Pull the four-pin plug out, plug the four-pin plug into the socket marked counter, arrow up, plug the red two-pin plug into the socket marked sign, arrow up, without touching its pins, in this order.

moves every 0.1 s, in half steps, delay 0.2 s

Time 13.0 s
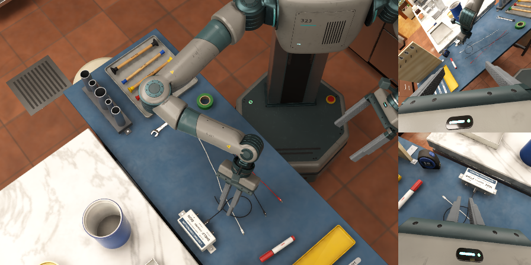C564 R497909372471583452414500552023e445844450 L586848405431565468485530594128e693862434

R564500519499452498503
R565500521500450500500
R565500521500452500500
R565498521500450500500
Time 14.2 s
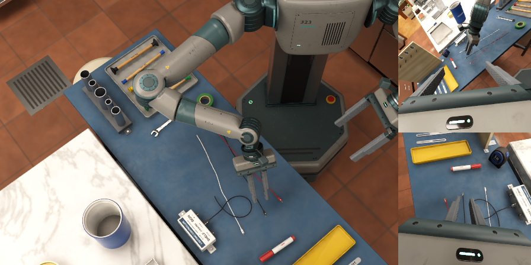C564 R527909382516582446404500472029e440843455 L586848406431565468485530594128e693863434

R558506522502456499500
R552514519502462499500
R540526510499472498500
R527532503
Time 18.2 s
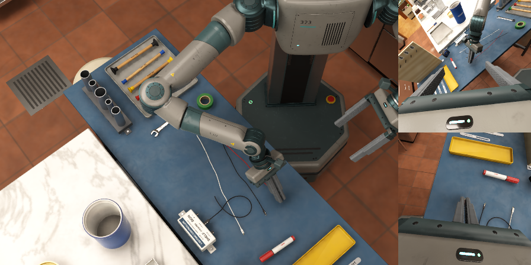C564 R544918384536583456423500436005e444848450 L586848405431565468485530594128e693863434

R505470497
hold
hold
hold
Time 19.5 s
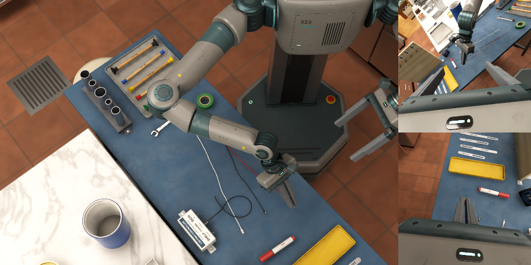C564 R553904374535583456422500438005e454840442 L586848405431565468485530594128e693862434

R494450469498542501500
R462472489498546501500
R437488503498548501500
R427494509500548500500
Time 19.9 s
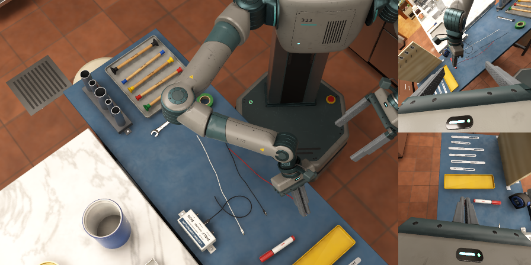C564 R559893364526583451412500453005e464832435 L586848405431565468485530594128e693862434

R426496511500548500500
R426498511500548500500
R427498513498548501500
R424500515498548501500
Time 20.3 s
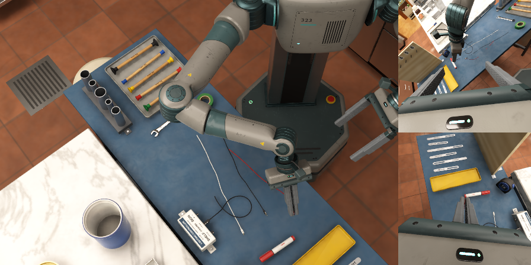C564 R548892364512583445402500478005e462831436 L586848406431565468485530594128e693862434

R417506519501548502500e484500512
R408516524501548502500e481500515
R401528528501548502500
R397534533500548500500
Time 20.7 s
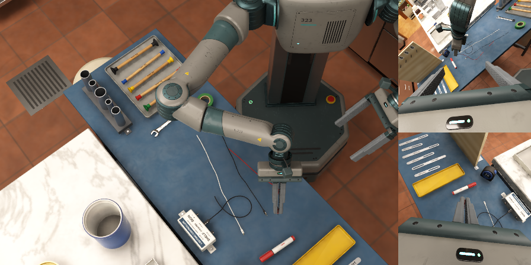C564 R536892366497582443400500505005e460831438 L586848406431565468485530594128e693862434

R392536535500548500500
R391540538500548500500
R391540538501548502500
R392542537499548503500
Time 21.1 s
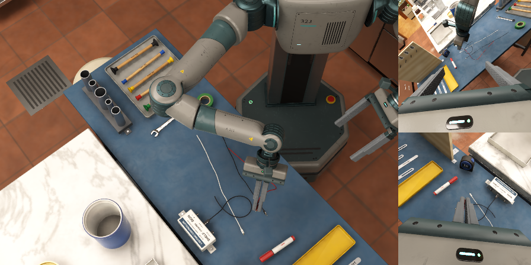C564 R519897370482583446405500531005e454833442 L586848406431565468485530594128e693862434

R392540537499548503500
R392542537499548503500
R395548534500548500500
R399554524500544500500e479524521
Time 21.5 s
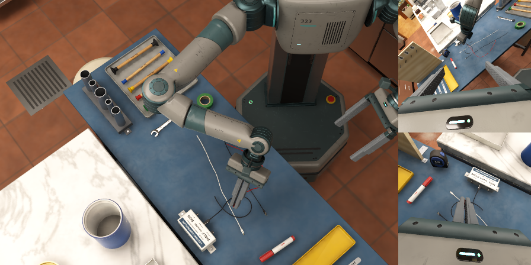C564 R502904376469582453417500555005e448838447 L586848406431565468485530594128e693862434

R412554510500536500500
R426544495500524500500
R447528486
R461516483
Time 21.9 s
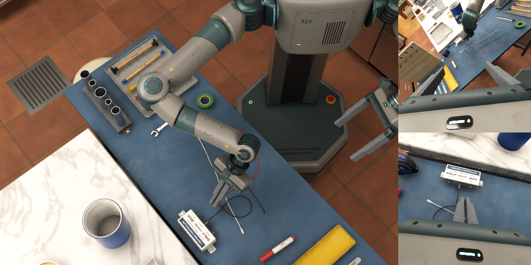C564 R485913380458582462433500574005e444842451 L586848406431565468485530594128e693863434

R474506487498502501500
R485500490
R492498493
R495498496
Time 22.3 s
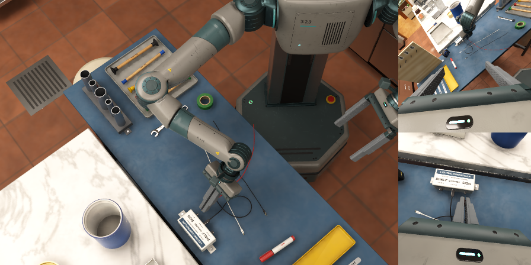C564 R477917377456583465437500578005e442843453 L586848406431565468485530594128e693862434

hold
R498498501
R498496501
hold
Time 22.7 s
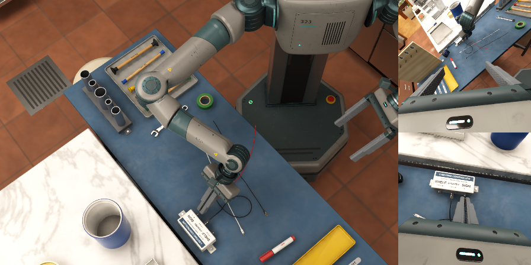C564 R476917376456582465437500578005e442844453 L586848406431565468485530594128e693862434

hold
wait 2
R502498499
hold
R502500499
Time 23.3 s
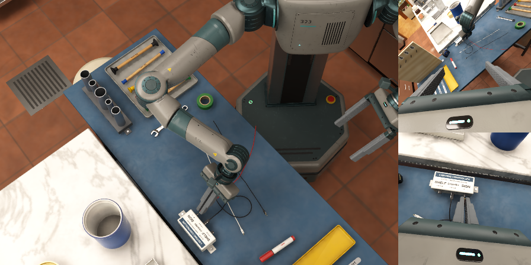C564 R476917376456582464437500578005e442843453 L586848406431565468485530594128e693862434

hold
hold
hold
R501496502
R500496500
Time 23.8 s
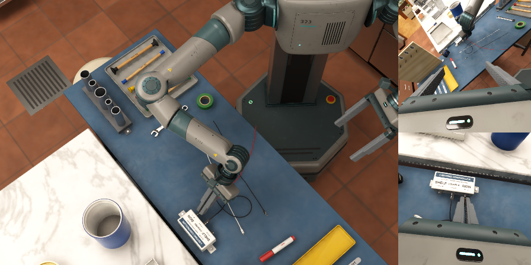C564 R476917375456582464437500578005e442844453 L586848406431565468485530594128e693862434

R499496498
R496496497
R494498497
R493498495
R492498493
R492498493
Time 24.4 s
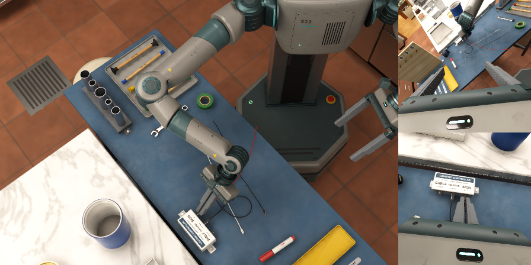C564 R475917375456582465437500578005e442844453 L586848406431565468485530594128e693862434

hold
hold
R497498499
hold
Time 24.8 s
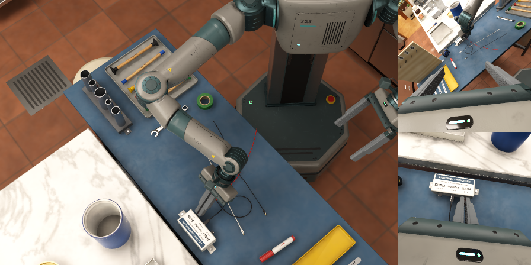C564 R474917374456582465437500578005e442844453 L586848406431565468485530594128e693862434

hold
hold
R497498499498500501515
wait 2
R501498502
R505494504500500500503
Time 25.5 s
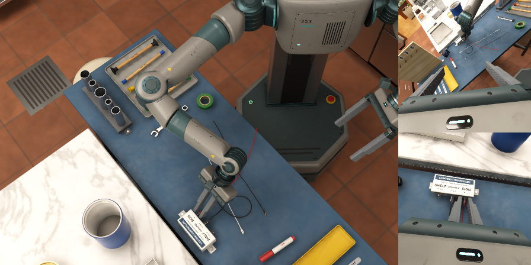C564 R474917373456582465437500578020e442844453 L586848406431565468485530594128e693863434

R513480511
R524462519500500500518
R537438530
R549420539500500500521
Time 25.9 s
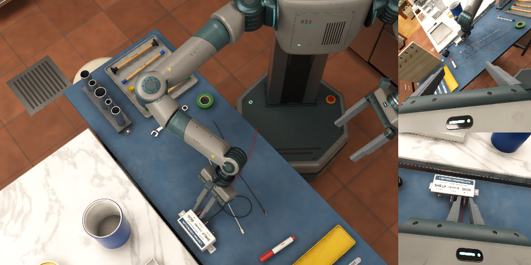C564 R474916374456582465437500578023e442843453 L586848406431565468485530594128e693862434

R553412541
R550414541501500502508
R542432534
R531450526
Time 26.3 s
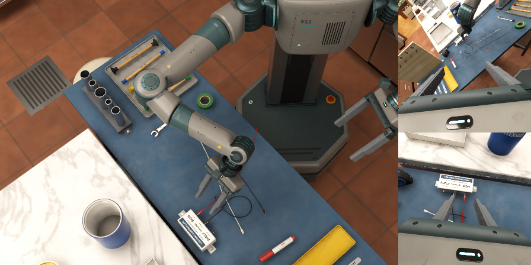C564 R481905379456582464437500578062e442839453 L586848406431565468485530594128e693862434

R518470515
hold
hold
hold
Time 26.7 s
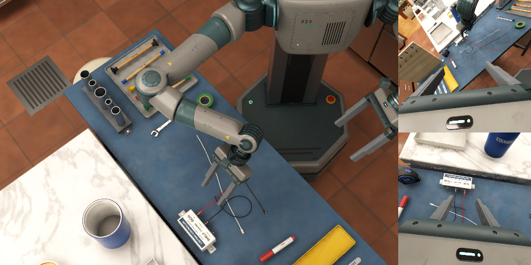C564 R486896383455582464437500578070e444835451 L586848406431565468485530594128e693862434

hold
hold
hold
hold
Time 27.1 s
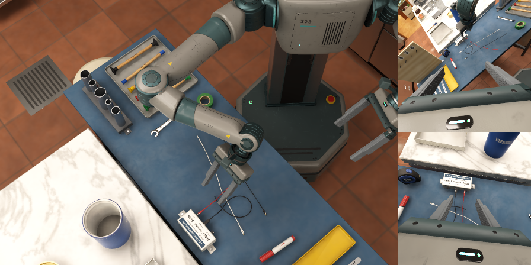C564 R486896384455582465437499578070e444834451 L586848406431565468485530594128e693862434

hold
hold
hold
hold
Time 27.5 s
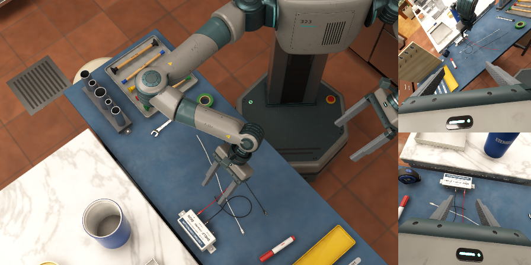C564 R486896384455582465437499578070e444834451 L586848406431565468485530594128e693862434

done
